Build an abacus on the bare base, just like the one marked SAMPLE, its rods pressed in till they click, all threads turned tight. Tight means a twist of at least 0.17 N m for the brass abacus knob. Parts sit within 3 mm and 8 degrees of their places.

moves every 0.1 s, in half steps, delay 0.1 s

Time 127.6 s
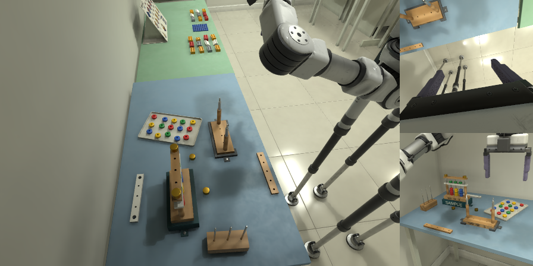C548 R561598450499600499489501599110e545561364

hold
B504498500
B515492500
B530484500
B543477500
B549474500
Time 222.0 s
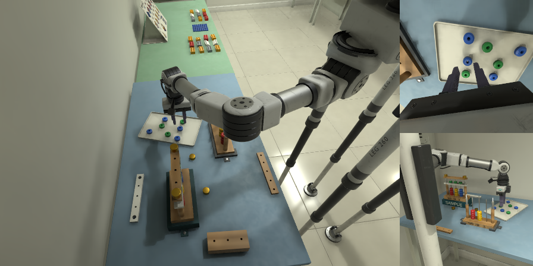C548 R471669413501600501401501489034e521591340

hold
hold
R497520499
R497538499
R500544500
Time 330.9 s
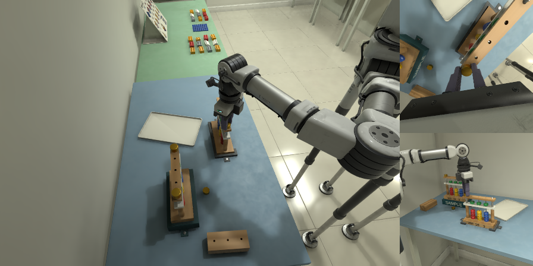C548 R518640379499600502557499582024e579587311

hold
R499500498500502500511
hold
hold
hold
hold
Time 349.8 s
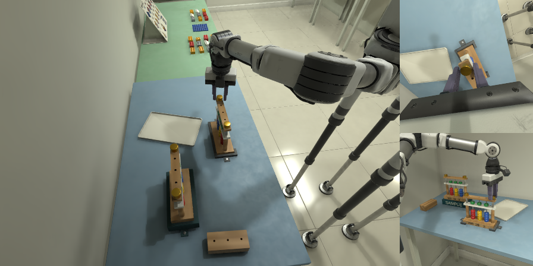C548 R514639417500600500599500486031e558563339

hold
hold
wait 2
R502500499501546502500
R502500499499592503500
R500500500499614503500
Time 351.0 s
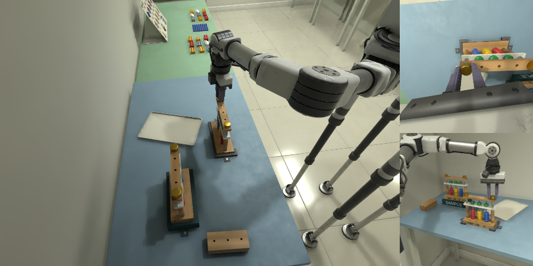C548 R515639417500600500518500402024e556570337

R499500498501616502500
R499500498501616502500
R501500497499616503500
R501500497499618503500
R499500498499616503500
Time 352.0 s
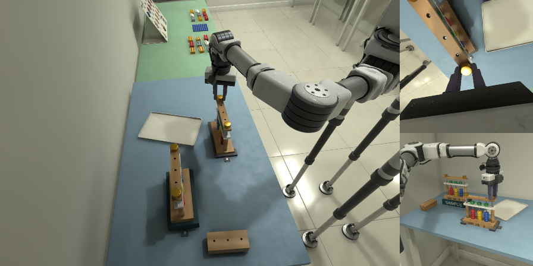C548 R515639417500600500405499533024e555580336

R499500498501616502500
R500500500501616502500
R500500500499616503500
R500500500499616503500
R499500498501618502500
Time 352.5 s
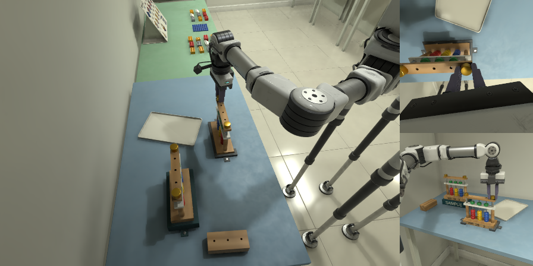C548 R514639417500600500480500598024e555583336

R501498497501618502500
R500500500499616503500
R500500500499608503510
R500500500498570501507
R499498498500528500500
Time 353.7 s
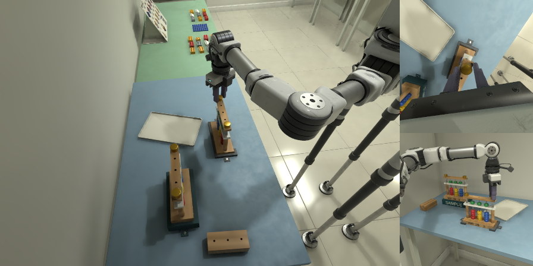C548 R514639417500600500575500566031e554586336

R500500500500384500500
R500500500501384497500
R500500500501384497500e500498500
R500500500501384497500
R501500502502382499500
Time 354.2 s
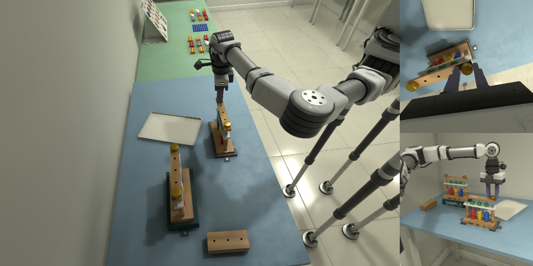C548 R514639417500600500491500600031e555584336

R500500500500382500500
R500500500499384498500
R500500500501384497500
R500500500502384499500
R502500499502384499500
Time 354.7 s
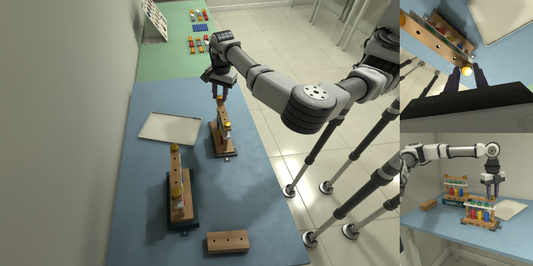C548 R514639417500600500409500542031e555581336

R500500500501384497500
R500500500501384497500e501490502
R500500500499384498500
R500500500500384500500
R500498500500382500500
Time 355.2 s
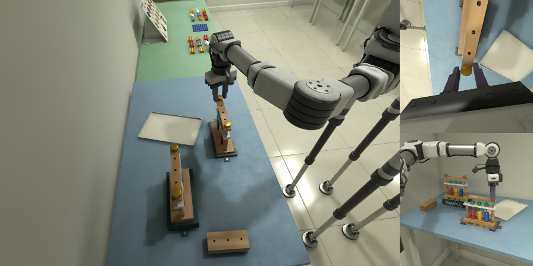C548 R515639417500600500418500443031e556577336

R500500500502382499500
R500500500501384497500
R500500500501384497500
R500500500499384498500e502482506
R500500500499384498500
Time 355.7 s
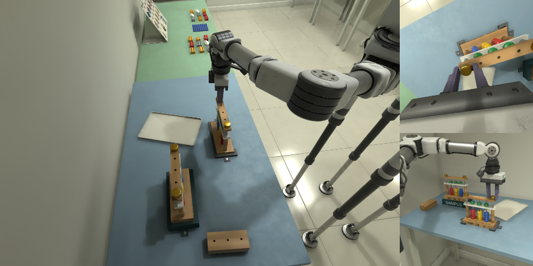C548 R515639417500600500508500400031e556571337

R501500502500384500500
R500498500500384500500
R500500500502384499500
R500500500502390499500
R500500500499430498500e501490504
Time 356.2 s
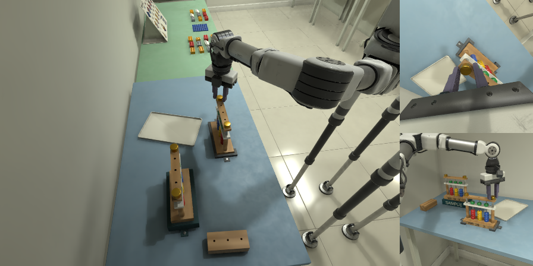C548 R515639417499600500590501457031e558565338

R500500500499472498500
hold
R500500500500500500484
hold
hold
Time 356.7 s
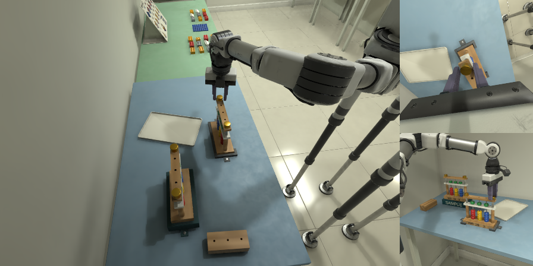C548 R515639417500600500599500488031e558564339

hold
hold
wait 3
R500500500500546500500
R500500500501594502500
R500500500501616502500
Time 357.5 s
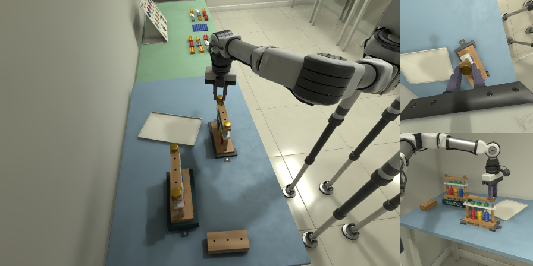C548 R515639417500600500597500476024e557564339

R499500498499616503500
R499500498499616503500
R499500498499616503500
R502500499500616500500
R501500497500616500500
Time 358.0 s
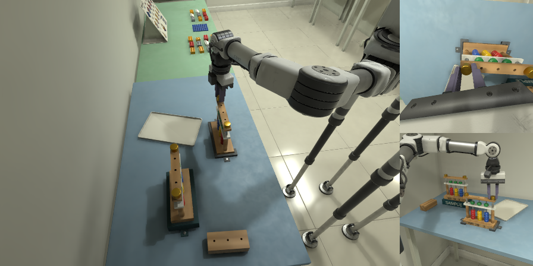C548 R514639417499600500529500404024e556571337

R499500498498616501500
R499500498499616503500
R501500497499618503500
R501500497499618503500
R499500498498616501500
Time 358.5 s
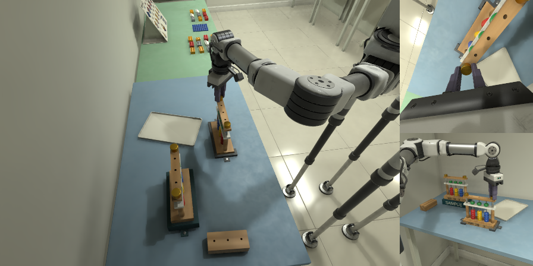C548 R515639417499600500432499427024e556576336

R499500498498616501500
R499500498498616501500
R501500497499616503500
R499500498499616503500
R499500498499616503500
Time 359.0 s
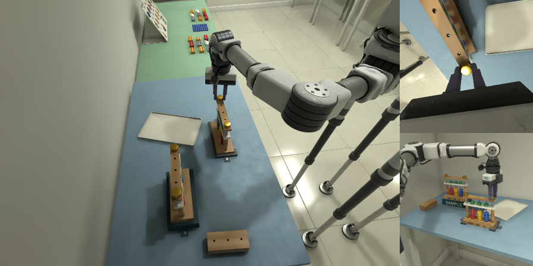C548 R515639417500600500402500522024e555580336

R499500498499616503500
R499500498499618503500
R499500498499618503500
R499500498500616500500
R499500498500616500500
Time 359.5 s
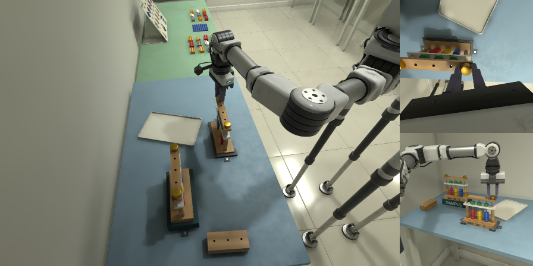C548 R515639417499600500471500596024e555583336

R500500500498616501500
R500500500499616503500
R500500500499610503510
R501498497501570502507
R499498498500528500500
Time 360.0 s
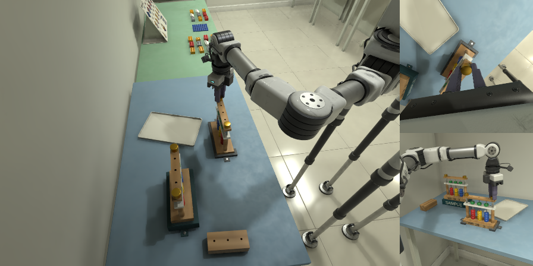C548 R514640417499600500566500575024e554586336

hold
hold
hold
hold
hold
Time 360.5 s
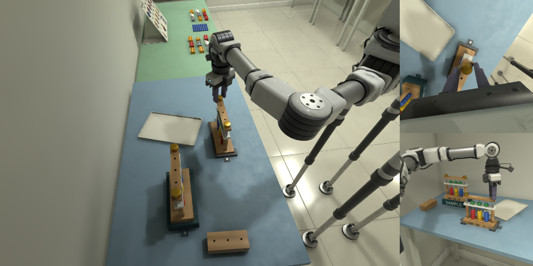C548 R514639417500600500575500566034e554586335

hold
hold
hold
R500500500500454500500
R500500500500408500500e500498500
R502500499502386499500
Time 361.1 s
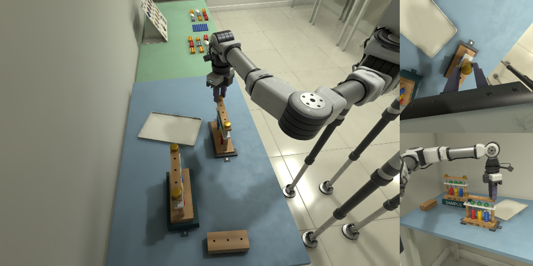C548 R514639417499600500559500580031e554585336

R500500500501384497500
R500500500501382497500
R500500500499382498500
R500500500502384499500
R501500502502384499500
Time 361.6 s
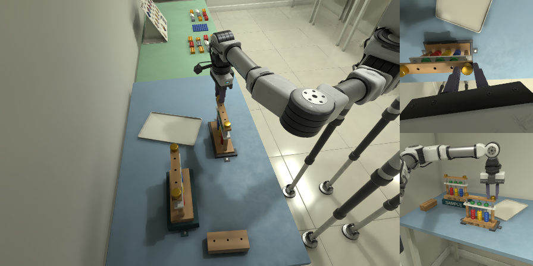C548 R515639417499600500460500592031e555583336

R500500500501384497500e500496500
R500500500501384497500
R500500500502384499500
R500500500500384500500
R500500500499384498500
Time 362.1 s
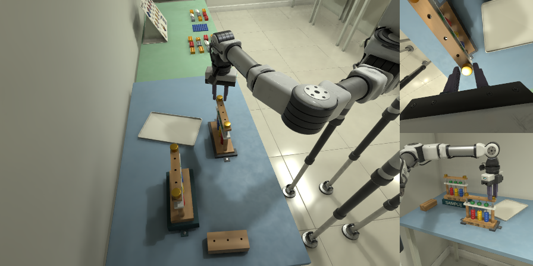C548 R515639417499600500401499512031e555581335

R500500500501382497500
R500500500502382499500
R500500500502384499500
R500500500502384499500
R500500500501384497500
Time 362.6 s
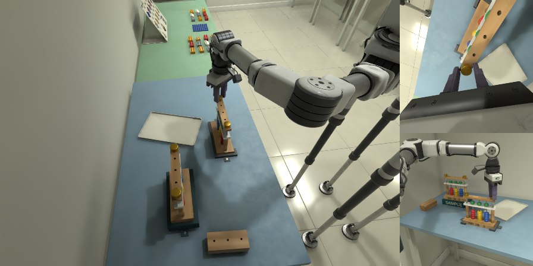C548 R515639417499600500440500420031e556576336

R500500500499384498500e501486504
R500498500499384498500
R500500500502384499500
R500500500502384499500
R500500500499384498500
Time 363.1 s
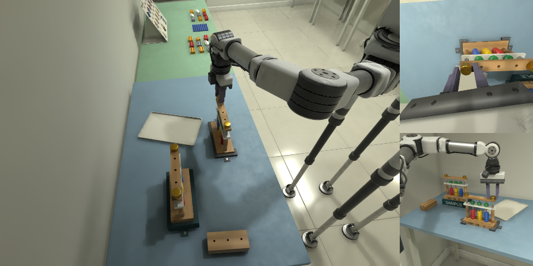C548 R514639417499600500538501408031e556571337

R501500502499384498500
R500500500502382499500
R500500500502390499500e506480504
R500500500500430500500
R500500500500472500500
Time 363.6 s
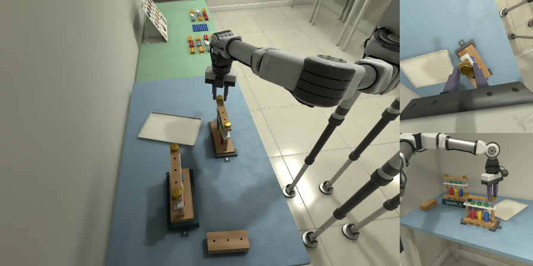C548 R515639417499600500598501482031e558565338

hold
R500500500500500500484
R500500500
hold
hold
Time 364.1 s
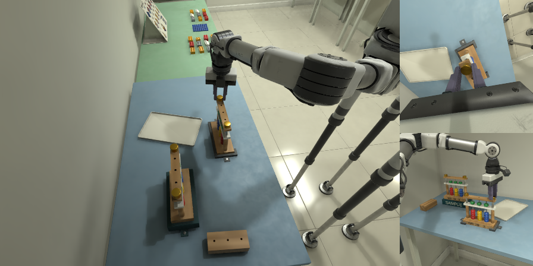C548 R515639417499600500599501488024e558564339

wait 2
R500500500500548500500
R500500500498594501500
R499500498498614501500
R499500498498616501500
R499500498498616501500
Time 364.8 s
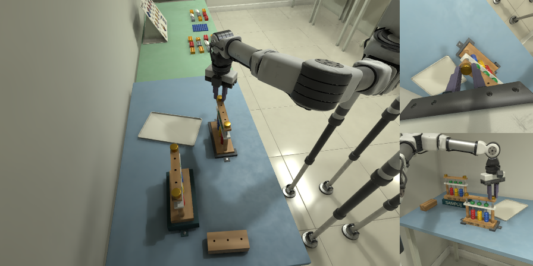C548 R514639417499600500580501439024e557567338

R501500497498616501500
R501500497499616503500
R501500497497618503500
R499500498497618503500
R499500498496616501500
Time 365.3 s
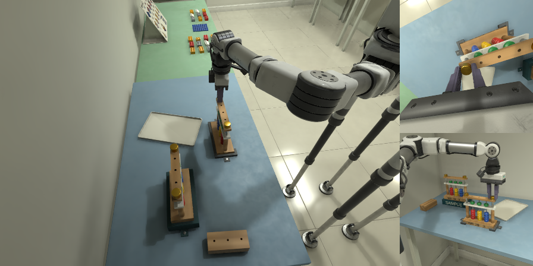C548 R514639417498600500487500401024e556573337

R499500498496616501500
R501500497496616501500
R501500497496616501500
R501500497499616503500
R499500498499616503500
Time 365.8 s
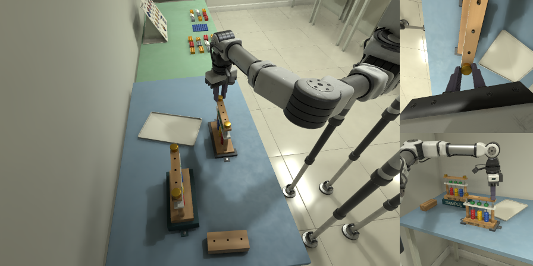C548 R515639417498600500408498461024e556577336

R499500498497618503500
R499500498497618503500
R499500498497616503500
R499498498499616503500
R499500498499616503500
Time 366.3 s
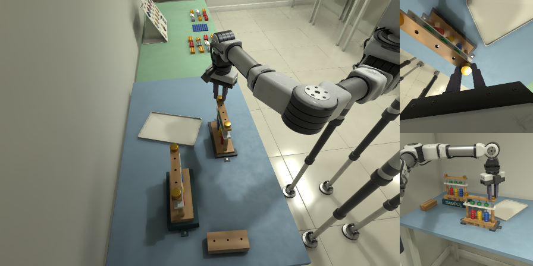C548 R515639417498600501420498560024e555581335

R499500498499616503500
R499500498499616503500
R499500498499616503500
R499500498498616501500
R500498500496618501500
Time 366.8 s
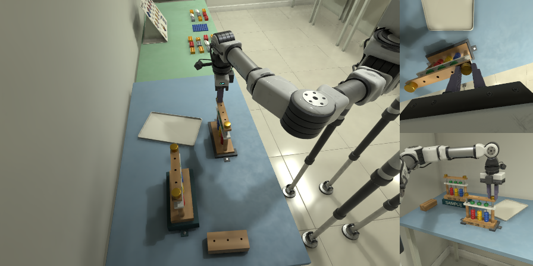C548 R515639417499600501511499599024e555584335

R500498500497610503510
R500498500499570503507
R499498498498528501500
hold
hold
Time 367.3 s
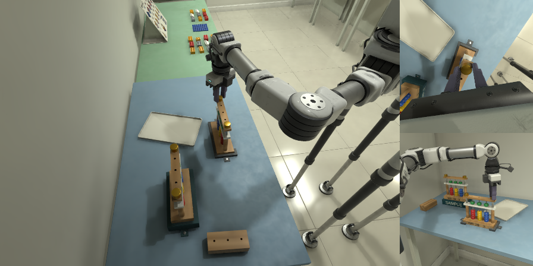C548 R514639417499600501575500566034e555586335

hold
hold
hold
R500500500502454499500
R500500500502406499500e501502497
R500500500502384499500
